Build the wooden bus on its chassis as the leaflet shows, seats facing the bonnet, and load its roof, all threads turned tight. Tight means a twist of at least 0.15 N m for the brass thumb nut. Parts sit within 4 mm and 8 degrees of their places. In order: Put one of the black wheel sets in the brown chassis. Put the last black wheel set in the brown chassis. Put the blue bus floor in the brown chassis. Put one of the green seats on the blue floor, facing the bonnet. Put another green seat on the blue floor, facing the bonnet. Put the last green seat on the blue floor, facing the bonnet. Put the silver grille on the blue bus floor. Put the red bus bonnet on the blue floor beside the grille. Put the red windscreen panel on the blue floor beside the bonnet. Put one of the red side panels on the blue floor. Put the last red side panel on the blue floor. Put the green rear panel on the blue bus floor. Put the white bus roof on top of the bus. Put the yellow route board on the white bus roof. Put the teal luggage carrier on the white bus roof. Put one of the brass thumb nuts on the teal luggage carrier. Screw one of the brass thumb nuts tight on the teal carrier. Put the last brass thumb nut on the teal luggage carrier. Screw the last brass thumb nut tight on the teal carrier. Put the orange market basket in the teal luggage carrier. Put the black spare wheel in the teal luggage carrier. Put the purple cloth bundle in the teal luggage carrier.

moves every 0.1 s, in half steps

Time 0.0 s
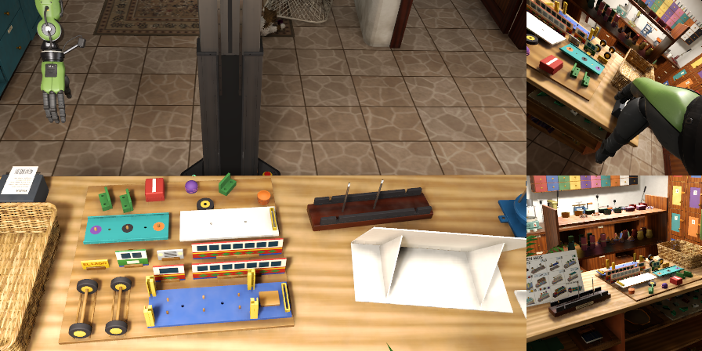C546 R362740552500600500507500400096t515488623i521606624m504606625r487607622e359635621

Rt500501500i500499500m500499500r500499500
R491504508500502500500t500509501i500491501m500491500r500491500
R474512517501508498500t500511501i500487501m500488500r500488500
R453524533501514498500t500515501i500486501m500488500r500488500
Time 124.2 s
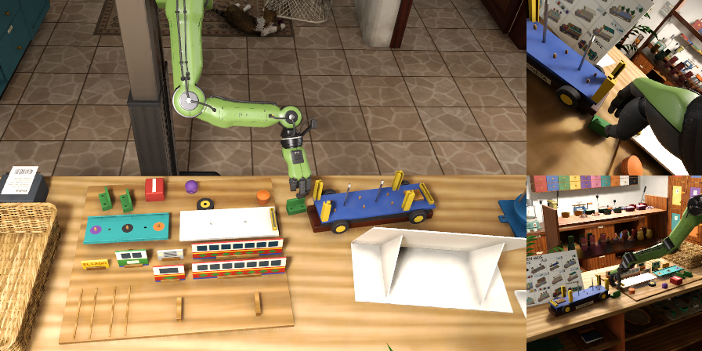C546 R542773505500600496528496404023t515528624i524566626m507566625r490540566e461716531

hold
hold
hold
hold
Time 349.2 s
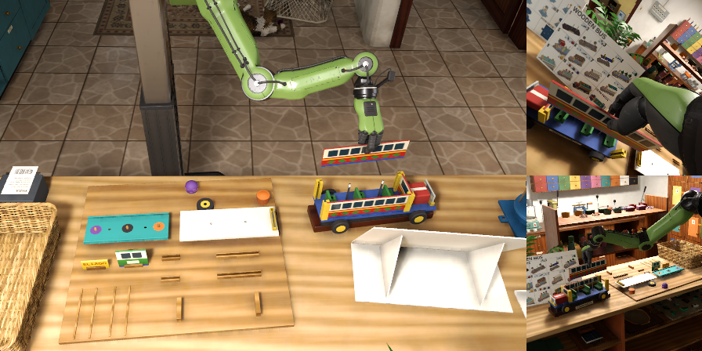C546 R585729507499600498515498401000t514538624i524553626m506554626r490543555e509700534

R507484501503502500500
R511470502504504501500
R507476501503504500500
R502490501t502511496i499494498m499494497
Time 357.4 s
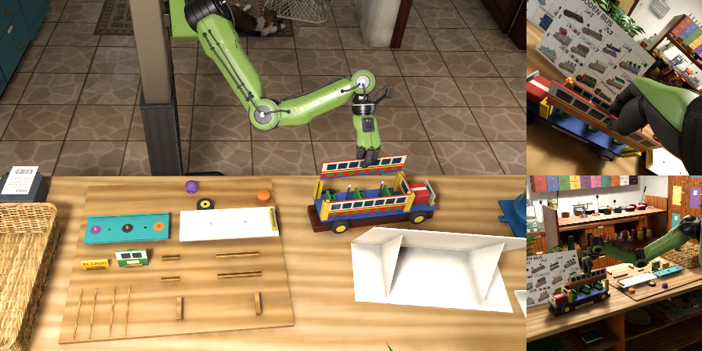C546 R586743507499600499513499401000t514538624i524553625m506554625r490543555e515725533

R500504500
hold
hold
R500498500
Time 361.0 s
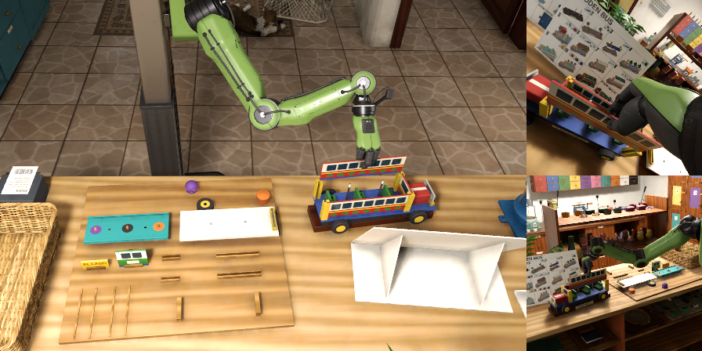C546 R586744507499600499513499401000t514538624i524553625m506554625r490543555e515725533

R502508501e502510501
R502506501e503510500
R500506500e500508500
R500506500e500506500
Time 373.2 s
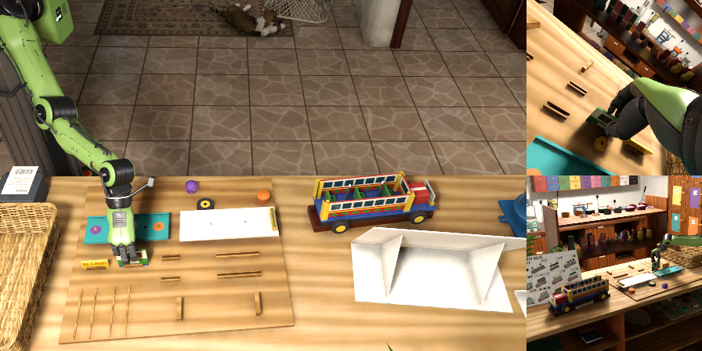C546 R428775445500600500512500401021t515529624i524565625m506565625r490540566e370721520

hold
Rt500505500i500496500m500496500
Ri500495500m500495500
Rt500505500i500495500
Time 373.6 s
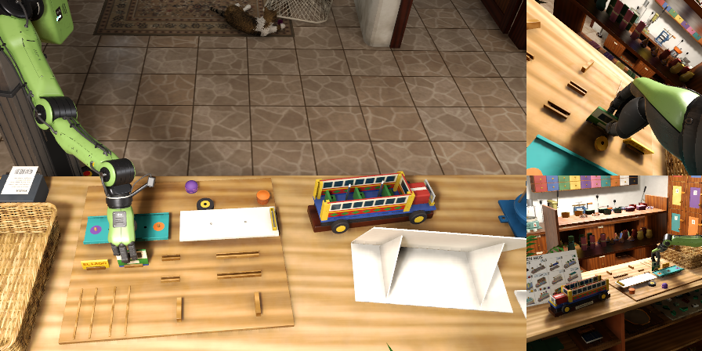C546 R428775445500600500511500401013t515533624i524561625m506561625r490540566e370721520

Rt500505500i500495500m500495500
Rt500504500i500495500m500495500
Rt500504500i500494500m500495500
Rt500505500i500494500m500495500
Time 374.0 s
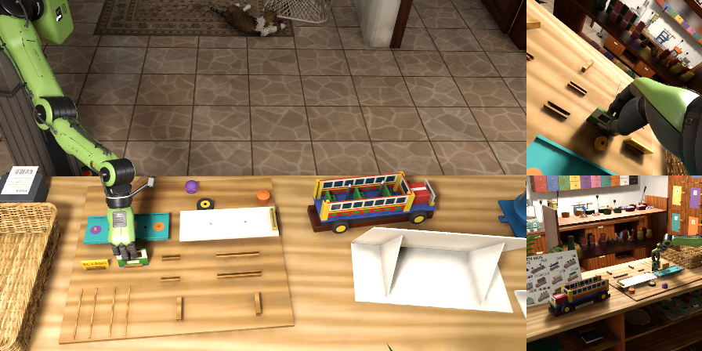C546 R428775445500600500511500401004t515537625i524556626m506556625r490540566e370721520

Rt500503500i500494500m500495500
Rt500503499i499498499m500499499
Rt501508497i498497498m500498498r500500499
Rt501513495i498495497m500497497r500500497
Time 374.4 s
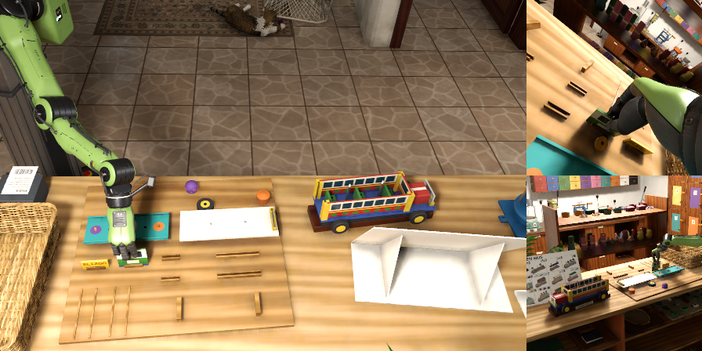C546 R428775445500600500511500401001t515536625i523552626m506554625r490540565e370721520

Rt502514495i499496497
R500500500r500500497
Rr500500497
Rt501511496i498494497
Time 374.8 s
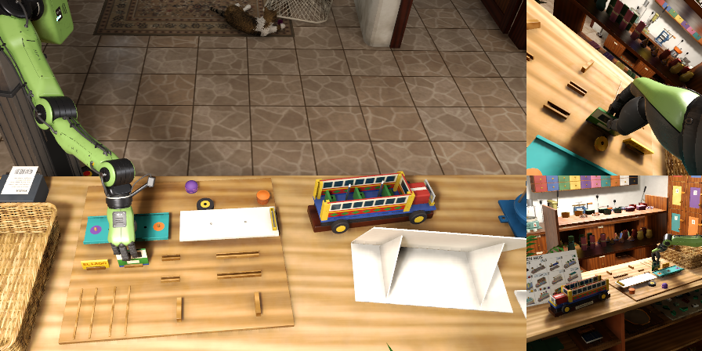C546 R428775445500600500512500401001t515539624i524554626m506554625r490540561e370721520

Rm500496498r500500497
hold
R500498500r500501497
R500490500e500490500
R500476500e500476500
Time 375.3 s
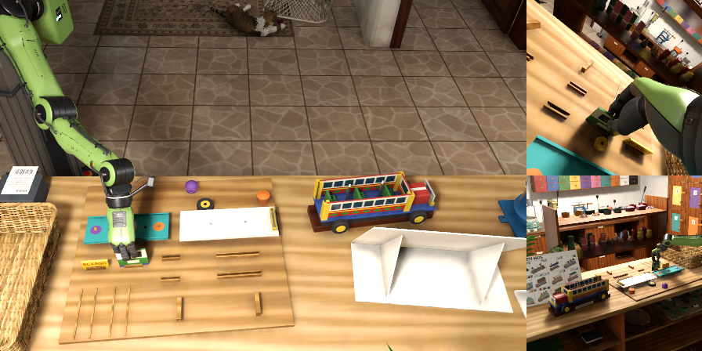C546 R428774445500600500512500401001t515539624i523554625m507554624r490541558e370720520

R500460500r500501499e500464500
R499448502e498460499
R499448502e498458499
R499454502r500501499e500458500
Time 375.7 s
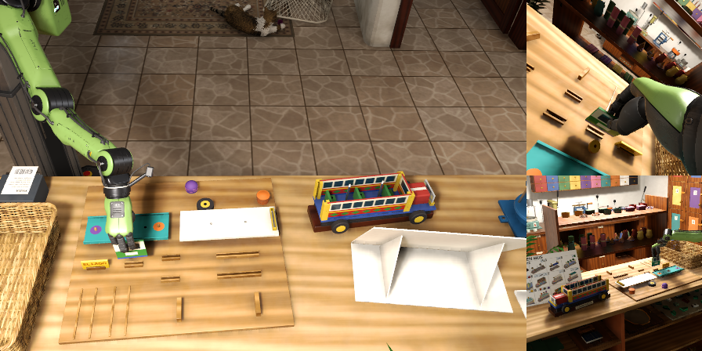C546 R428764445500600499511499401001t515539624i523554625m507554624r490542557e369712520

R500458500e500456500
R500460500e500458500
R502460501e500458500
R500462503e500460500
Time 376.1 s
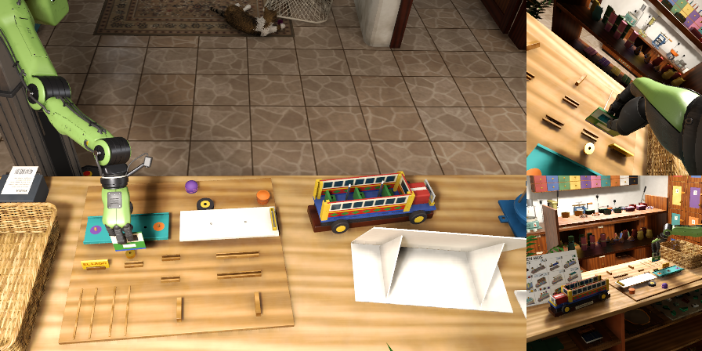C546 R428755445500600499511500401001t515539624i523554625m507554624r490543556e369703520

R499468502e502460501
R500484500e500472503
R500496500
hold
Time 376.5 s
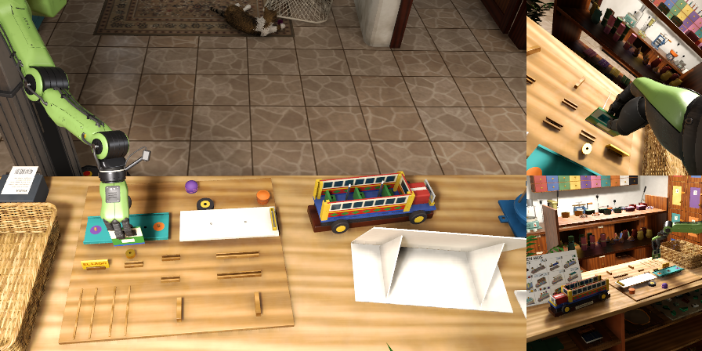C546 R428751445500600500512500401001t515539624i523554625m507554624r490543556e370697520

hold
hold
R496506507494498500500
R490516515489494501500
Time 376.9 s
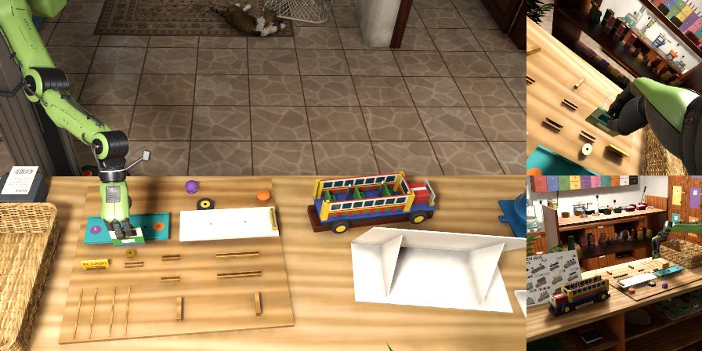C546 R427752445500600498512498401001t515539624i523554625m507554624r490543556e368699520

R480528525482488503500
R471532530476482500500
R461530535471474496500
R456520535471468491500
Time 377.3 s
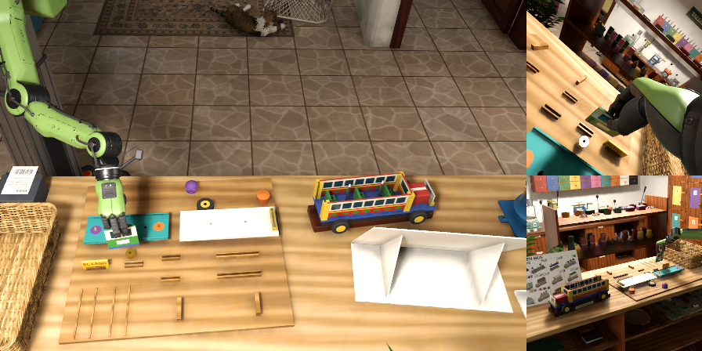C546 R423757450501599484522485404001t515539624i523554625m507554624r490543556e350712521

R454512537472460486500
R454504534475454486500
R455496533482450487500
R460488534491448489500
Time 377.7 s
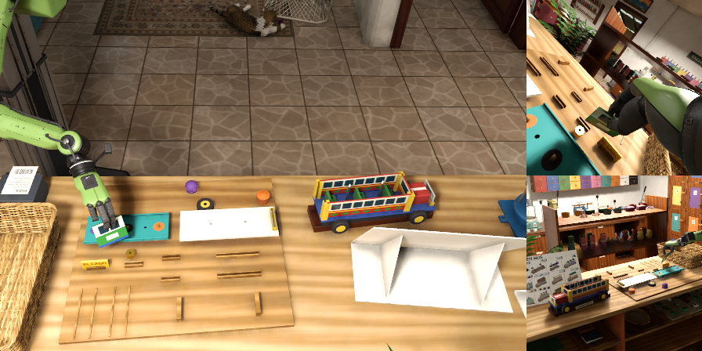C546 R413758456517593468546464419001t515539624i523554625m507554624r490543556e320709515

R464482535498444496500
R472476534505444504500
R482472532509446511500
R496468529514446518500
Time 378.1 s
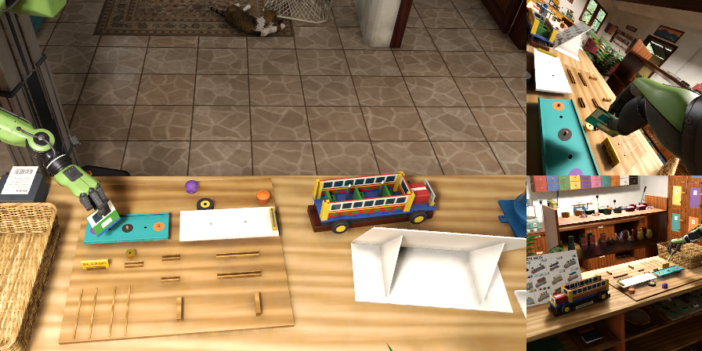C546 R406754464529593478577464447001t515539624i523554625m507554624r490543556e310683503

R510466525514448523500
R521462524514450526500
R533454523514452526500
R539446526516454524500
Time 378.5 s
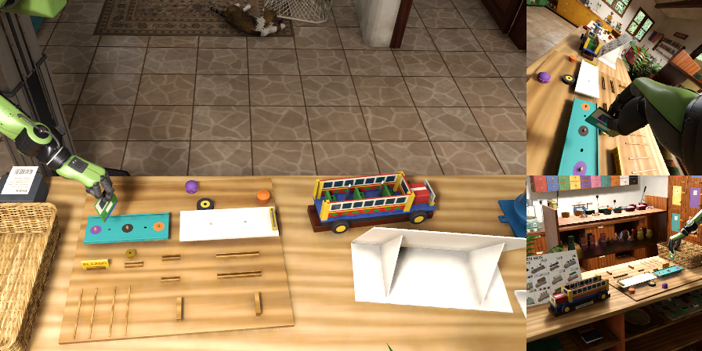C546 R409747471517598497596483477001t515539624i523554625m507554624r490543556e326657498

R539434531517456520500
R535428536519458514500
R525434532518468510500
R514448523513478506500
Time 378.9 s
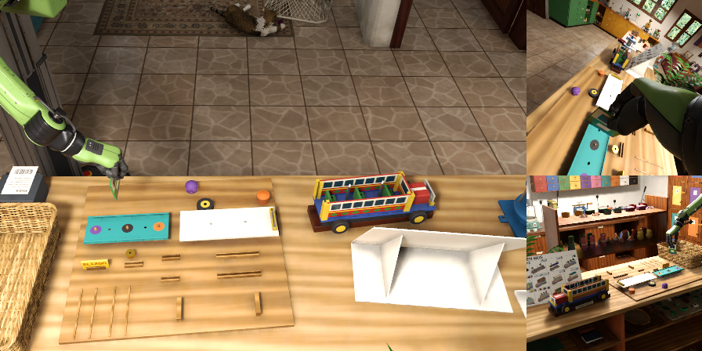C546 R416733478504599513600496505001t515539624i523554625m507554624r490543556e341645500

R505470512509490502500
hold
R499498502
hold
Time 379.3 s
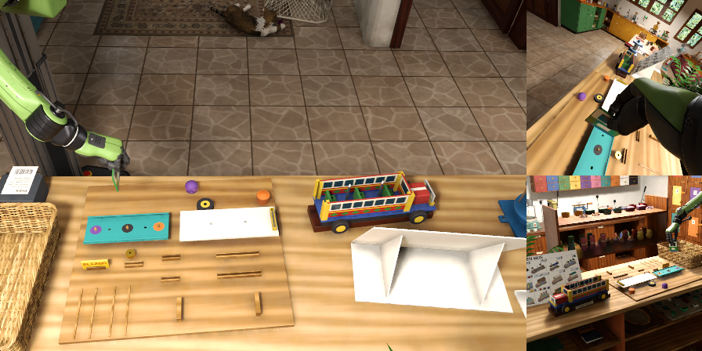C546 R417729480502599517600496509001t515539624i523554625m507554624r490543556e342643501

hold
hold
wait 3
R500498503 B502500500
B508500501
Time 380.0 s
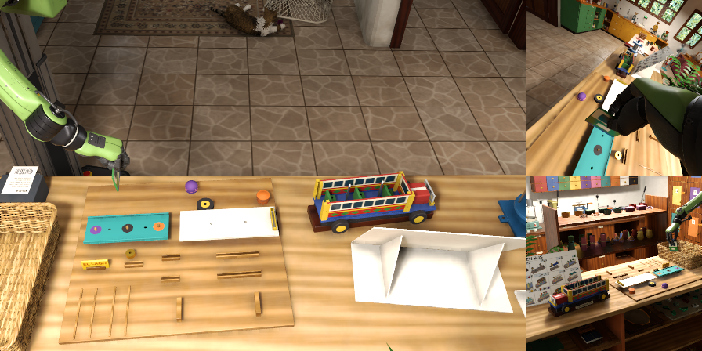C546 R417729480502599517600496509001t515539624i523554625m507554624r490543556e342643501

Rt502510497i499494498 B517500503
B526500506
R508504499 B535500509
B543501511
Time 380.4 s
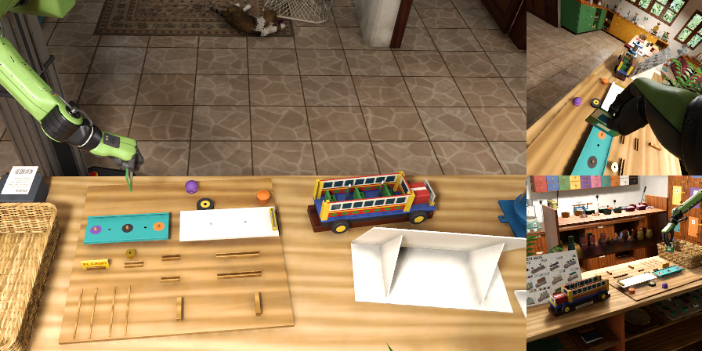C546 R428729480502599517599496510001t515539624i524554626m507554624r490543556e354643500

B551501513
B556501513
B562501513
R503500500500498500500 B566501514
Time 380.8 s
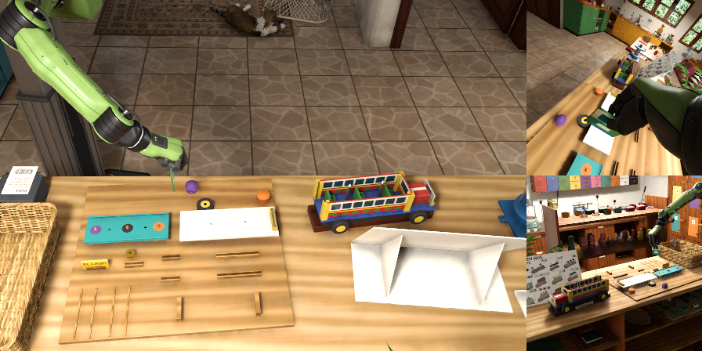C546 R457729482501599517599496514001t515539624i524554626m507554624r490543556e382643498

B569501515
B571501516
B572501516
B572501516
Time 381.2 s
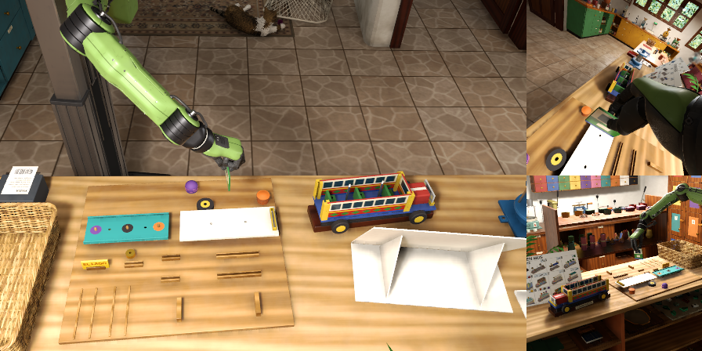C546 R494729484500599517598496519001t515539624i524554626m507554624r490543556e418643497

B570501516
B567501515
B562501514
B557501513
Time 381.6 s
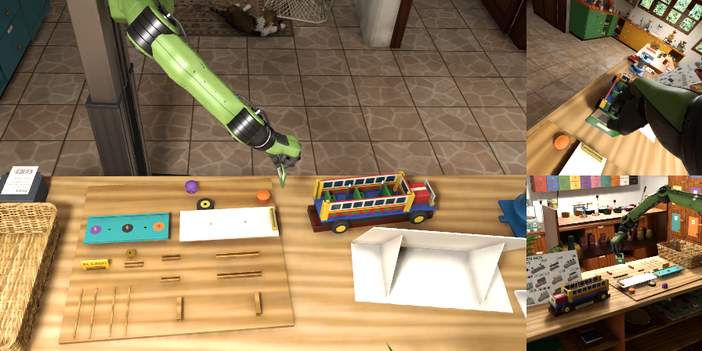C546 R525729488500599517597496523001t515539624i524554626m507554624r490543556e452643498

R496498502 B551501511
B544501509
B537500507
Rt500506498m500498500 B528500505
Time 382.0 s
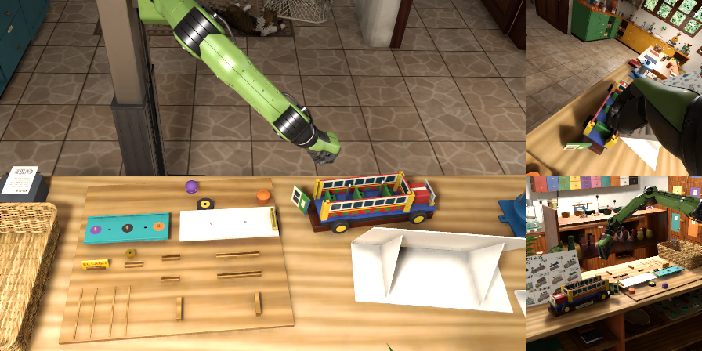C546 R550729492499599517596497527000t516543623i523552625m506552623r490543556e475643500

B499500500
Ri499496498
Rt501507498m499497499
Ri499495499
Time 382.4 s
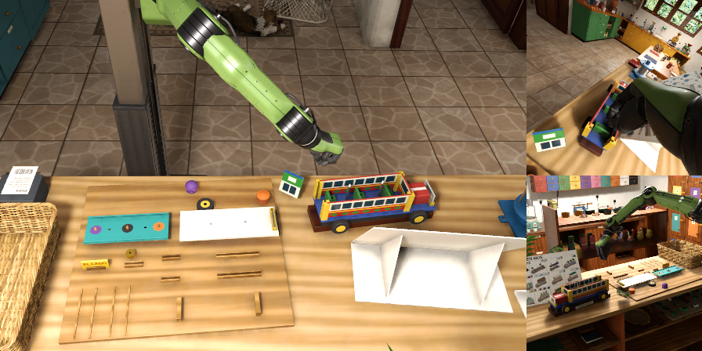C546 R550729492500599517596496527000t515543623i523552624m506551624r490543556e475643500

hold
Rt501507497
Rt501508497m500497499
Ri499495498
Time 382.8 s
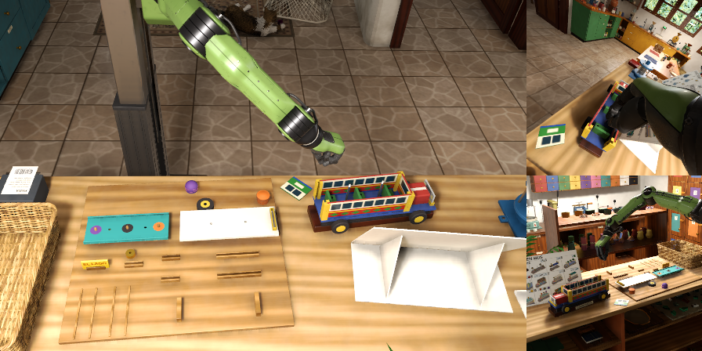C546 R553730492499599517596497527000t515543623i523551625m506551624r490543556e475643500

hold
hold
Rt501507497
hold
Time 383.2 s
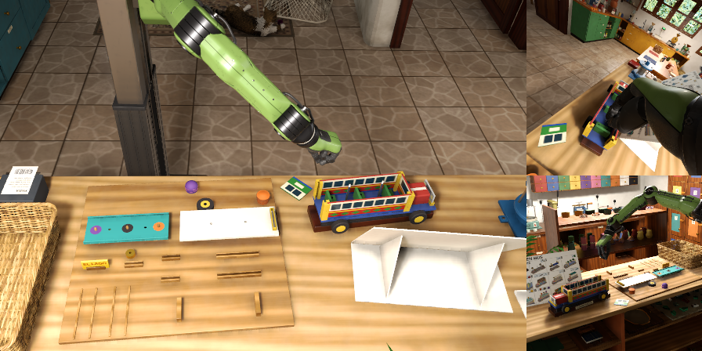C546 R551729492499599517596496527000t515543623i524551625m506551624r490543556e475643499

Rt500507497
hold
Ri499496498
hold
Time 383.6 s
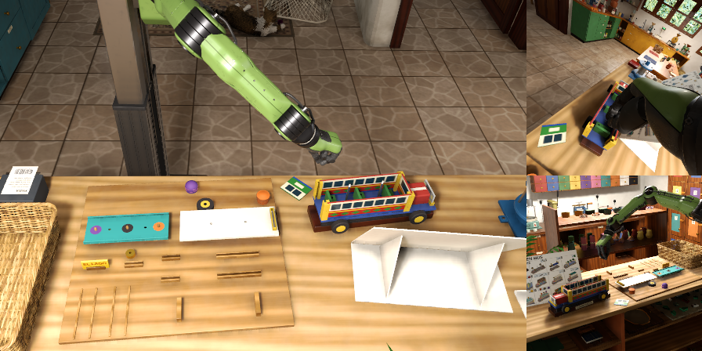C546 R551729492499599517596496527000t515543623i523551625m506550624r490543556e475643499

R496512502496494499500t500500499i501503501m501504501r500500501
R485528502490484499500t499478503i503521503m501521503r500499505
R465548507486474498500t500464503i502536503m501540502r500498508
R448562510483464498500t500457501i500539500m500534501r500499507
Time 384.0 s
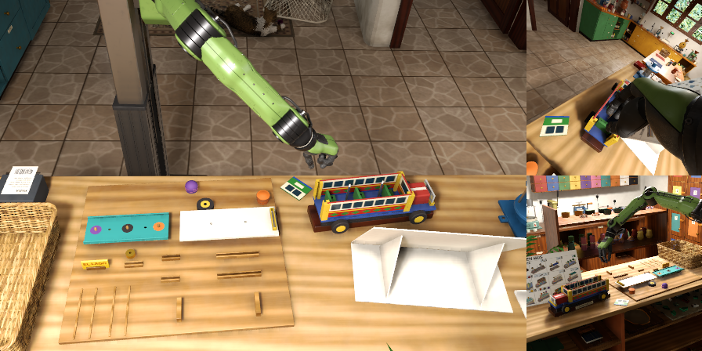C546 R548735493499599510593497537030t514526626i526570628m507571627r490542560e474645499

R434570514487462497500m499521499r500499505
R426570518495464496500i498513497m499512498r500499503
R424568523500470497500t500496499m500507499
R426568533501476498500i499502499
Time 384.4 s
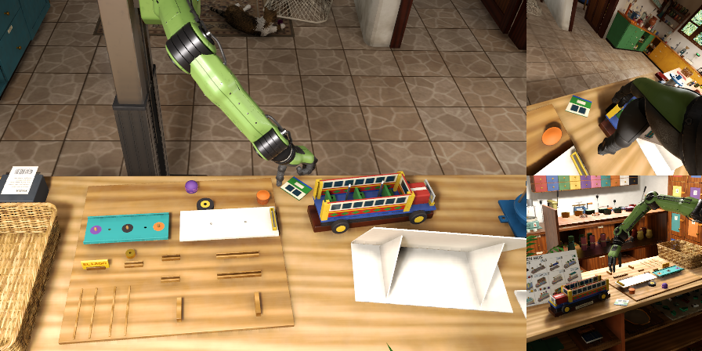C546 R533750496500600505580497560083t515497624i524596626m506595626r490540566e468652496

R429568541500482500500
R431564548499484502500
R431558551502488504500
R428552554506492505500
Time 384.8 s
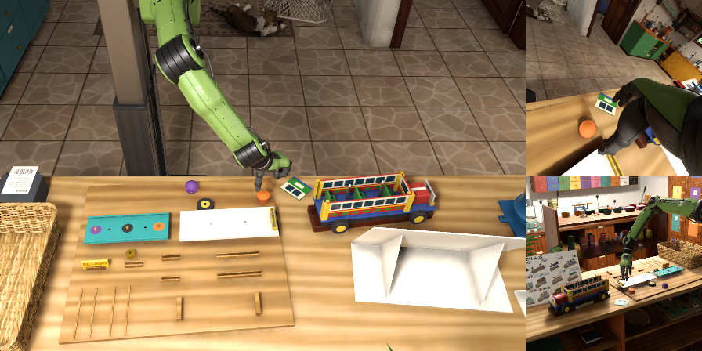C546 R520762504499600505573498568084t515498624i524596625m506596626r490540566e462658494

R437540548507496504500
R451526537509498502500
R473512522
R489504509
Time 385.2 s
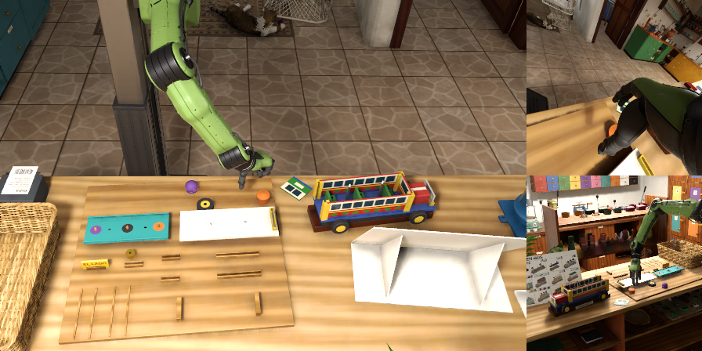C546 R507770513496599510571496570084t515498624i524596625m506596626r490540566e457662494

hold
hold
hold
B506500504
